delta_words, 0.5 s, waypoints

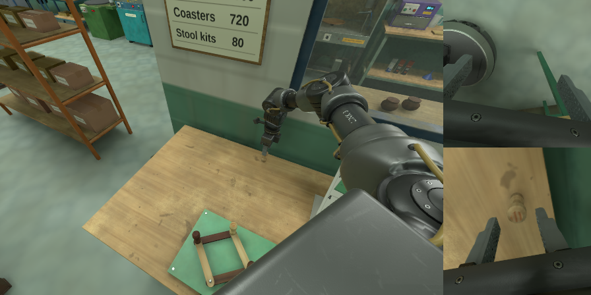R 220 681 635, 0 100 0, 52 0 85, 47. L -531 603 -77, 0 100 0, -63 0 78, 110. Base. Camera 766, 0 72 69, 100 0 0

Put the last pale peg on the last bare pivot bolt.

R left 1 down 30 near 1 tipaway 1 L right 0 B500500500
